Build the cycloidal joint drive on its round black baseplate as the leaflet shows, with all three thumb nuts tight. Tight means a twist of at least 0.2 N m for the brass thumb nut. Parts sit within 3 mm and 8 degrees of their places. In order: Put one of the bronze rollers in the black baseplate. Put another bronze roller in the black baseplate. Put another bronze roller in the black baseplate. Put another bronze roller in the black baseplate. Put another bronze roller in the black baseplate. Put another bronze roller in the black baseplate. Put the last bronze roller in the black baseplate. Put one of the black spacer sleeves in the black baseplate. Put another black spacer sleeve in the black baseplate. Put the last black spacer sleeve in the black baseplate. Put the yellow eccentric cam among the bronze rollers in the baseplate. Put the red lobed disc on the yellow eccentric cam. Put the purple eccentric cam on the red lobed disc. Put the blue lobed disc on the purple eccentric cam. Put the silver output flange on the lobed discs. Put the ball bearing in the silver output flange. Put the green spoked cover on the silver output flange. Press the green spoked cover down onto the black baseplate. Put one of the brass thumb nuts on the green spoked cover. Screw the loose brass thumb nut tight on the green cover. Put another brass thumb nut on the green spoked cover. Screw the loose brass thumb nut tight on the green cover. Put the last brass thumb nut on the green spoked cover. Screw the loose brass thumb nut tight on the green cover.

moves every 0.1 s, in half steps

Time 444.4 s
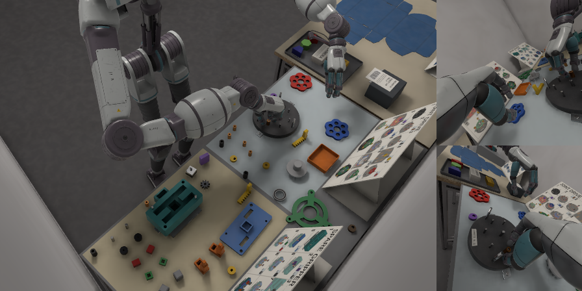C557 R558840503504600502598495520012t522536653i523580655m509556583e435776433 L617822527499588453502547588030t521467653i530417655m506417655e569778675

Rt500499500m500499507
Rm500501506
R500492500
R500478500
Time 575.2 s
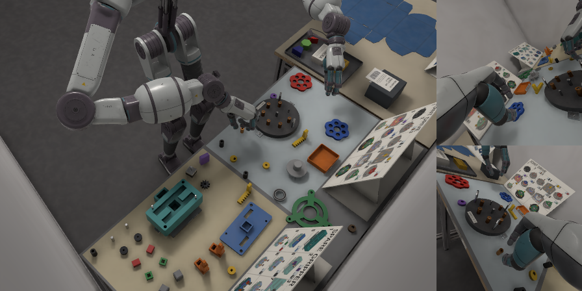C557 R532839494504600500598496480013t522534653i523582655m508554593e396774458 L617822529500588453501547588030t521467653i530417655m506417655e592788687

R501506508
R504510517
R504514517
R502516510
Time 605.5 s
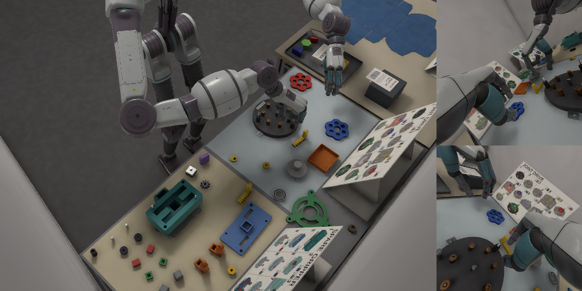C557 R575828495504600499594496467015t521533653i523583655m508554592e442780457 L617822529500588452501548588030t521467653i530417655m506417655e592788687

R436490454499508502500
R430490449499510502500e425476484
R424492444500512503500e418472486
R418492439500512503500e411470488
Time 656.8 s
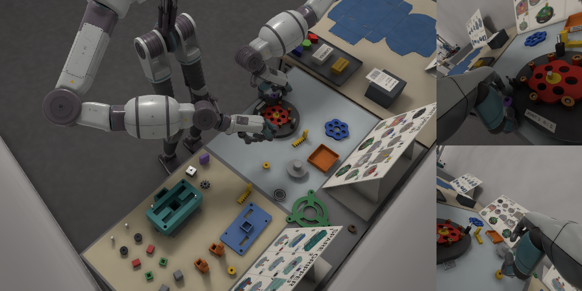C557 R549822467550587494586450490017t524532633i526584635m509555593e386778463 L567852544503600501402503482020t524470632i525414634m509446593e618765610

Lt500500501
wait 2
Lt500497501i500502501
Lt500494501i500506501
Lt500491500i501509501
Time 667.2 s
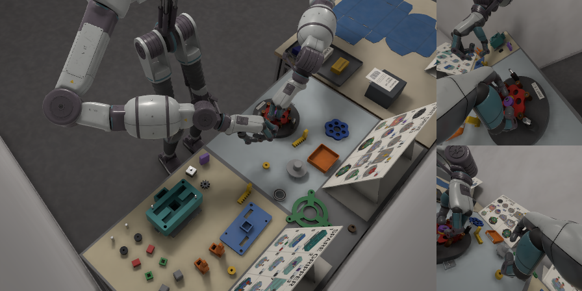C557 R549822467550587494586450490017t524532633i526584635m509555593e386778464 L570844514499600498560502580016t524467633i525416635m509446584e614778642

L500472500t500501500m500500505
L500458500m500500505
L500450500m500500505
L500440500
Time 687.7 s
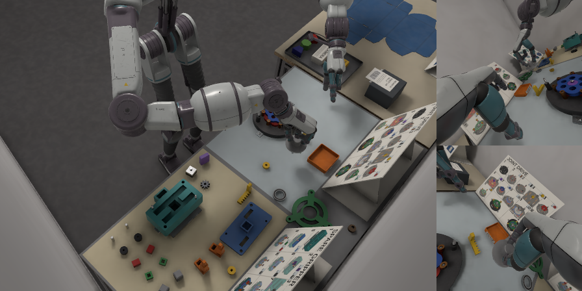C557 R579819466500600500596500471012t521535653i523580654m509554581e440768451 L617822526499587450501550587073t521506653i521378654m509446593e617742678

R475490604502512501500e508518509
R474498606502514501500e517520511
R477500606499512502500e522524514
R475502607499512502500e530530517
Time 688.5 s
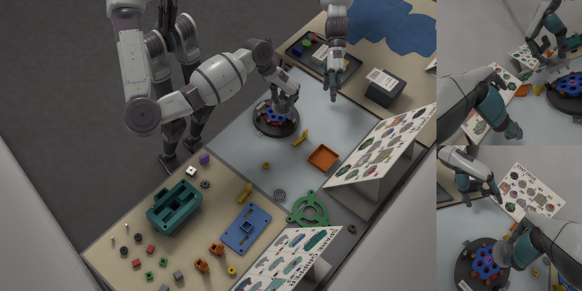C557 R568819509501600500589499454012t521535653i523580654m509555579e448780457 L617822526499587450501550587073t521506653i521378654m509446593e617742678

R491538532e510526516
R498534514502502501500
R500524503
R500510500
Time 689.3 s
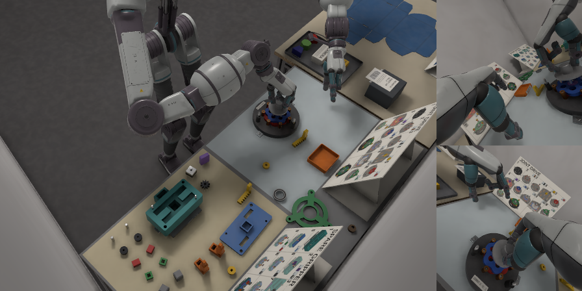C557 R567826514500600500587500451012t521535653i523580654m509555579e449785460 L617822526499587450501550587073t521506653i521378654m509446593e617742678

R500504500500512500500
R500508500
R500508500
R500508500
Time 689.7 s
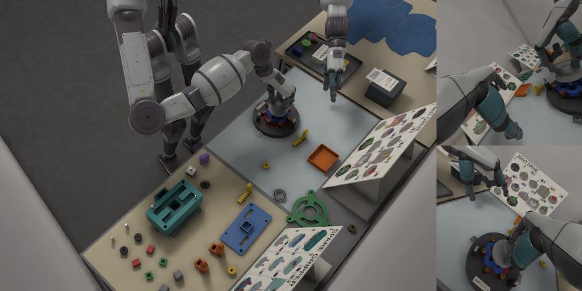C557 R567828513500600500585500447012t521535653i523580654m509555579e449787461 L617822526499587450501550587073t521506653i521378654m509446593e617742678

R500508500
R500510500
R500510500
R500510500
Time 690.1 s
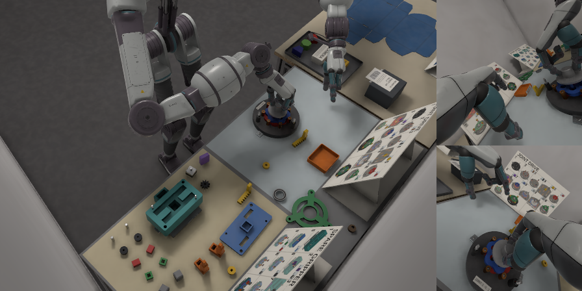C557 R567830513500600500585500447012t521535653i523580654m509555579e449788462 L617822526499587450501550587073t521506653i521378654m509446593e617742678

R500510500
hold
hold
hold
R500504500
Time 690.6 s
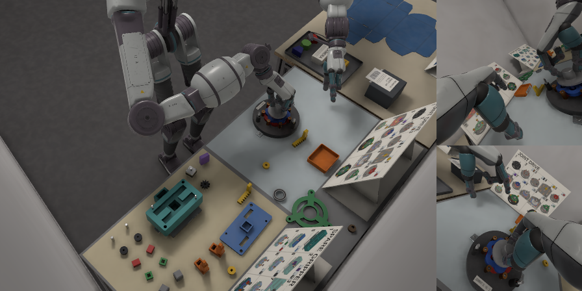C557 R567831513500600500585500447012t521535653i523580654m509555579e448788462 L617822526499587450501550587073t521506653i521378654m509446593e617742678

R500510500
R500512500
R500512500
R500510500e500498500
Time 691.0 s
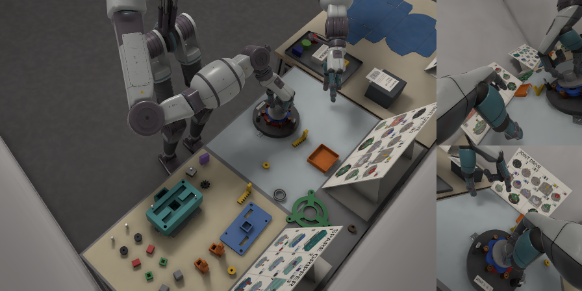C557 R567833513500600500585500447012t521535653i523580654m509555579e448789463 L617822526499587450501550587073t521506653i521378654m509446593e617742678

R500508500
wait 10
Rt501505499i501496499
Rt500501500i500499500
Rt500499500i500501500
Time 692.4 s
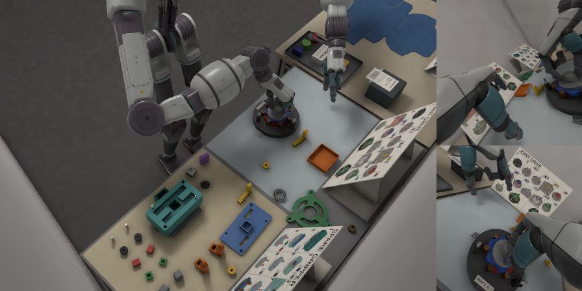C557 R567834513500600500585500447013t521535653i523581655m509555579e448789463 L617822526499587450501550587073t521506653i521378654m509446593e617742678

hold
Rt500499500i500501500
Rt500499500
Rt500495500i499504500
Rt500493500i499506500m500499506
Rt500495500m500498509
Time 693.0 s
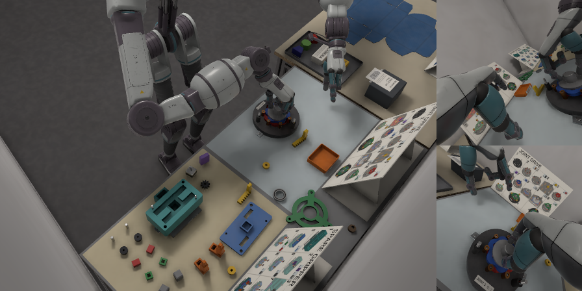C557 R567834513500600500585500447022t521528653i522587655m509554583e448789463 L617822526499587450501550587073t521506653i521378654m509446593e617742678

Rm500499509
Ri500501500m500501507
Rm500500503
R500496500m500501503
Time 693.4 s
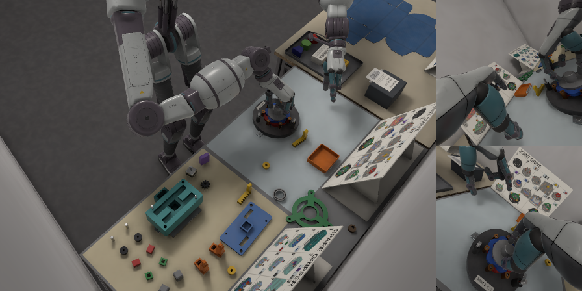C557 R567834513500600500585500447024t521527653i522589655m509554591e448789463 L617822526499587450501550587073t521506653i521378654m509446593e617742678

R500488500
R500478500
R500468500
R500464500
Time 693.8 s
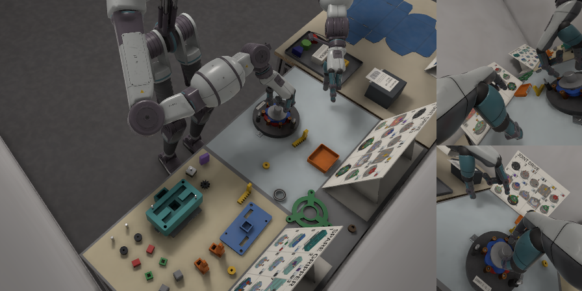C557 R567829513500600500585500447024t521527653i522589655m509555593e449788462 L617822526499587450501550587073t521506653i521378654m509446593e617742678

R500464500
R500470500
hold
hold
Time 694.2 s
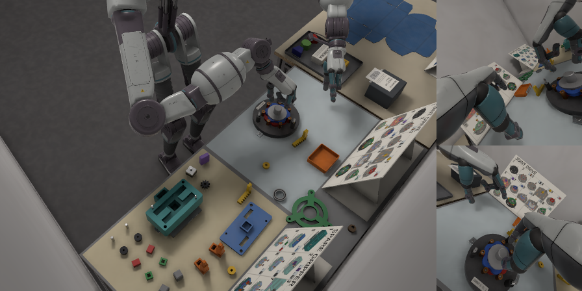C557 R567824513500600500585500447024t521527653i522589655m509555593e450786461 L617822526499587450501550587073t521506653i521378654m509446593e617742678

hold
Rt501499500i500502500
Rt500491502i499511502
Rt500477502i499520501
Rt500471501i499532499
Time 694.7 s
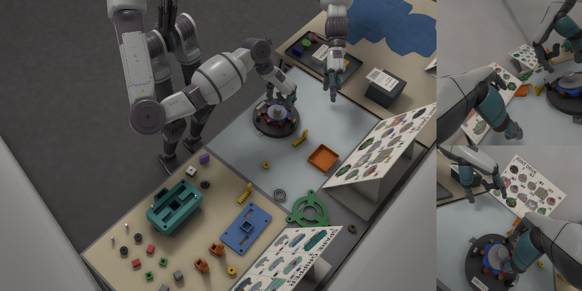C557 R567824513500600500585500447040t521517655i521600656m509555593e450786461 L617822526499587450501550587073t521506653i521378654m509446593e617742678

Rt501472498i500529497
Rt501481496
Rt500490497
hold
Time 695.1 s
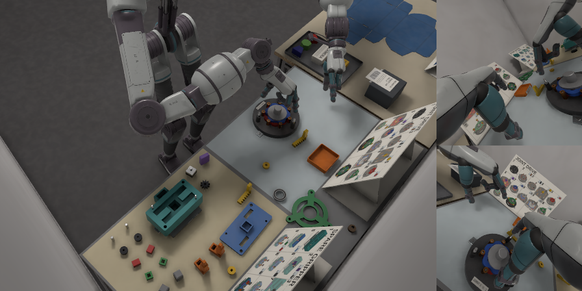C557 R567824513500600500585500447081t522489653i521628653m509555593e450786461 L617822526499587450501550587073t521506653i521378654m509446593e617742678

Ri500501500
hold
Rt500507501i500491502
R500500487t500510501i500487502
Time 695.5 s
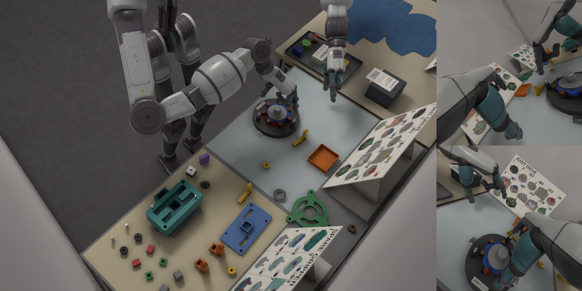C557 R567824513500600500585500447082t522488652i521627653m509555593e450786461 L617822526499587450501550587073t521506653i521378654m509446593e617742678

R500500472500498500500t500512501i500487501e485484487
R499498452500494500500t500511500i500490500
R497498438500492500500t500511500i500490500
R496500421500490500500t500511500i500490499
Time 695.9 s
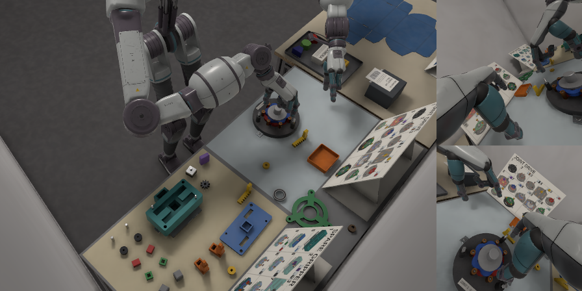C557 R567824506500600500586500450061t522502653i521612654m509555593e445782458 L617822526499587450501550587073t521506653i521378654m509446593e617742678

R496500408500490500500t500509499i500489493
R497498398501488498500t500510493i501490488e444460474
R495500394501488498500t502511485i501496492e445458475
R496498390500486497500t502508486i502497492
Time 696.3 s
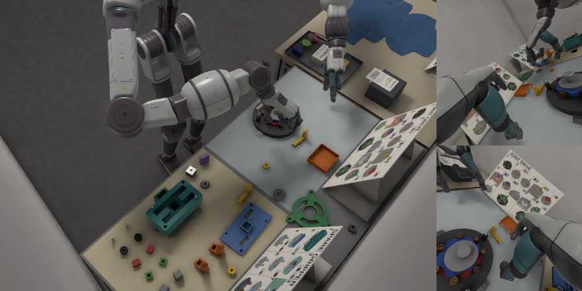C557 R566824484499600500591500458037t523518646i523597644m509555593e434774453 L617822526499587450501550587073t521506653i521378654m509446593e617742678

R498498391500486497500t501504497i501497496
R498498391501488498500t500503495i501496493
R495500391500488500500t500500497i500500498
R495500391500488500500
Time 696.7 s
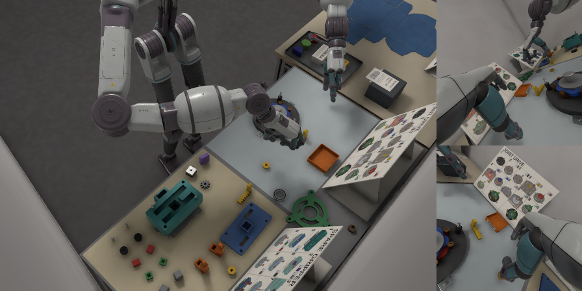C557 R565824464500600500594500466030t524523638i524593638m509555593e427768450 L617822526499587450501550587073t521506653i521378654m509446593e617742678

R496504392501486498500i500501501e483470489
R498510394500486497500
R496520392498488499500
R496540405500488500500
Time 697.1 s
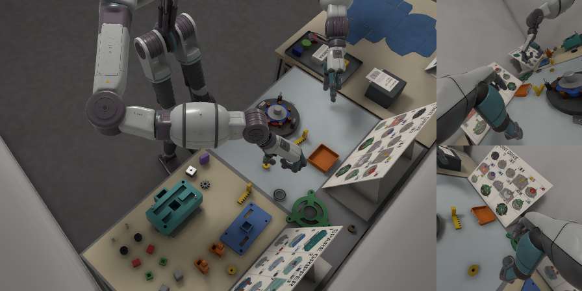C557 R564826439500600500597500476032t524522636i524594638m509555593e425763448 L617822526499587450501550587073t521506653i521378654m509446593e617742678

R497552419500488500500
R498564446498490499500
R500566472498492499500
R499558492
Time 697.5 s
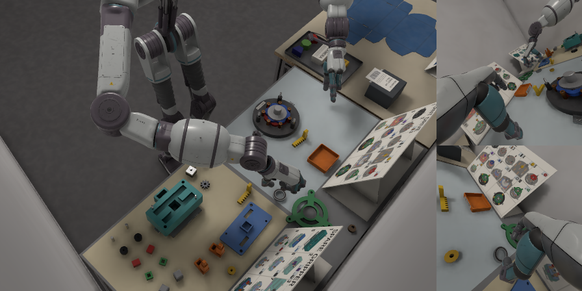C557 R564837427500600500599500483032t524522636i524594638m509555593e427767449 L617822526499587450501550587073t521506653i521378654m509446593e617742678

R500544497e506512505
R500524500
R500510500
hold
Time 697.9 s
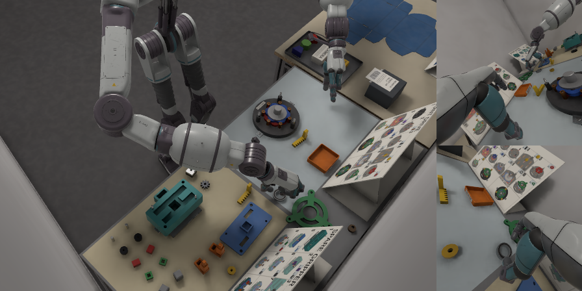C557 R564845426500600500599500485032t524522636i524594638m509555593e428769450 L617822526499587450501550587073t521506653i521378654m509446593e617742678

hold
R500506503
R500510503501500498500
R500516503
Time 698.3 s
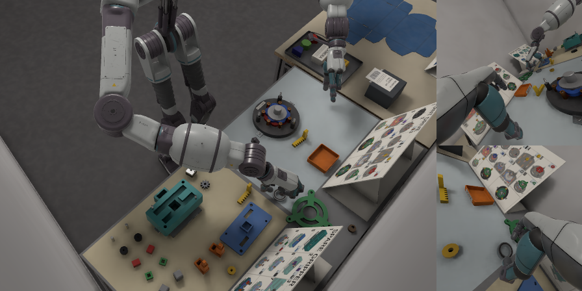C557 R564846427501600500599499484032t524522636i524594638m509555593e428769450 L617822526499587450501550587073t521506653i521378654m509446593e617742678

R502518501
R502522501
R500524500
R500522500
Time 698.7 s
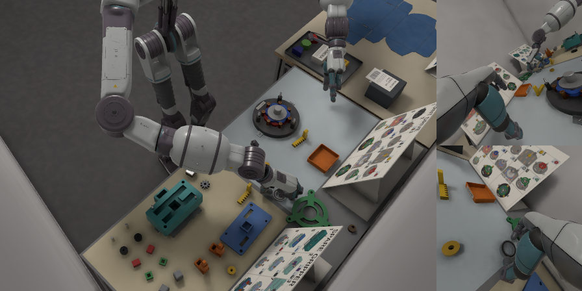C557 R564850427501600500599499485032t524522636i524594638m509555593e429771451 L617822526499587450501550587073t521506653i521378654m509446593e617742678

R500516500
R500510500
R500508500
hold
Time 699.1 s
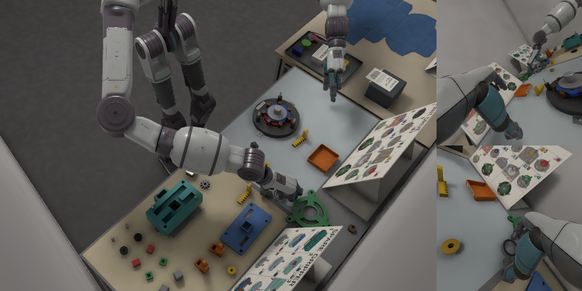C557 R564852427501600500599499485032t524522636i524594638m509555593e429772452 L617822526499587450501550587073t521506653i521378654m509446593e617742678

hold
hold
Rt500500501
Rt500502497i500499497
Rt501506497i501495497
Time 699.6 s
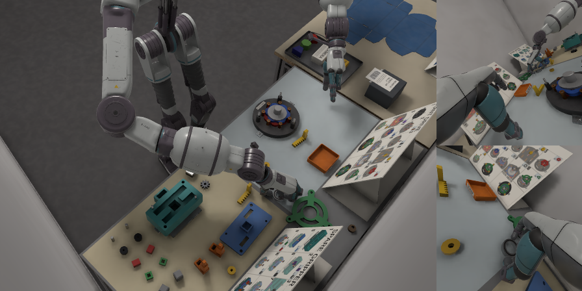C557 R564852427501600500599499484032t523522635i524594637m509555593e429772452 L617822526499587450501550587073t521506653i521378654m509446593e617742678

Rt500509498i501492498
Rt500504500i500495500
Rt500500501i500497500
Rt501508498i501490496m500500497
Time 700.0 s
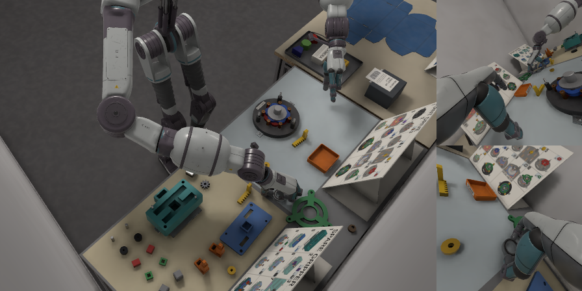C557 R564853427501600500599499485026t524526634i525590635m509555593e429773452 L617822526499587450501550587073t521506653i521378654m509446593e617742678

Rt502517496i503483493m500499496
Rt502519494i503482492
R500498500t502521492i503480492m500500496
R500490500m500500496
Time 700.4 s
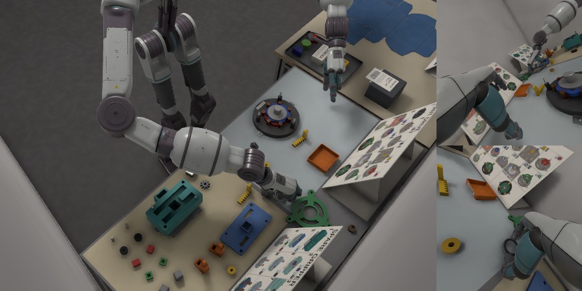C557 R564853427501600500599499484023t524528634i525588635m509554588e429773452 L617822526499587450501550587073t521506653i521378654m509446593e617742678

R500476500m500500496
R500460500t502520493m500500496
R500446503
R501432511m500500496e490468487
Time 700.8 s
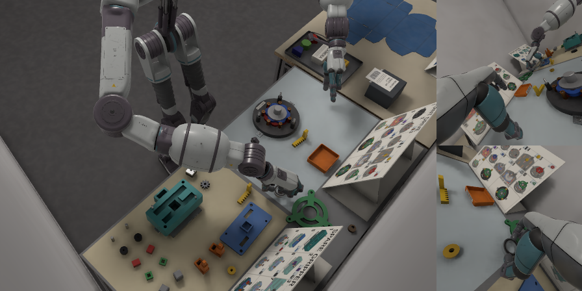C557 R564844427501600500599499484023t525528634i525588635m509554583e428770451 L617822526499587450501550587073t521506653i521378654m509446593e617742678

R501424527
R502430554500502500500
R503444581m500501498
R503462599
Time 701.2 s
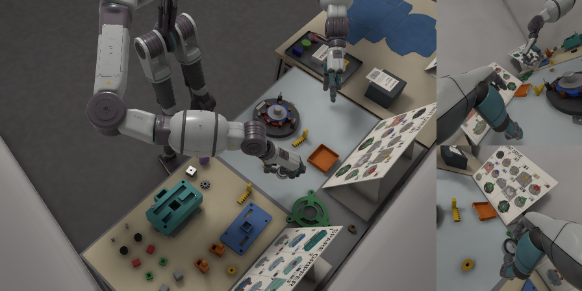C557 R565830440502600499599498483023t525528634i525588635m509555579e425765449 L617822526499587450501550587073t521506653i521378654m509446593e617742678

R502476603502502501500
R504490608e505510504
R504496608e509512505
R504500610500502500500e512518507
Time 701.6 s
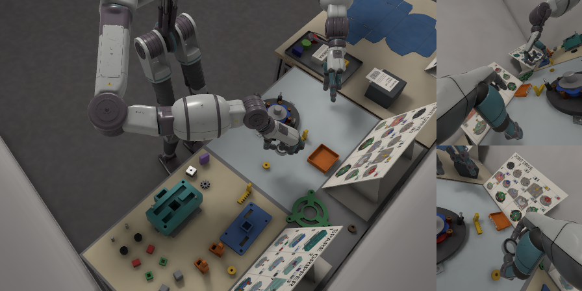C557 R565828462501600500598499482024t525528634i525588635m509555579e425767450 L617822526499587450501550587073t521506653i521378654m509446593e617742678

R502502609
R504500610
R505500609
R505500609502502501500
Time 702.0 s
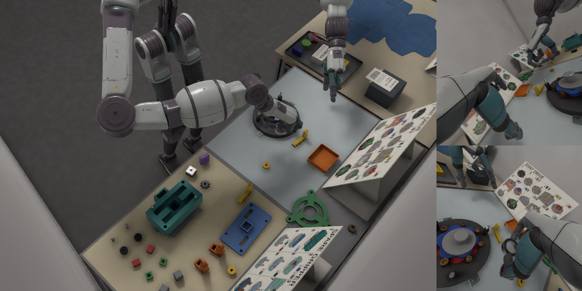C557 R566828485502600500598498481024t525528634i525588635m509555579e429773452 L617822526499587450501550587073t521506653i521378654m509446593e617742678

R504502608
R503500602500502500500e537528515
R501502592e537526515
R503504578e534526515
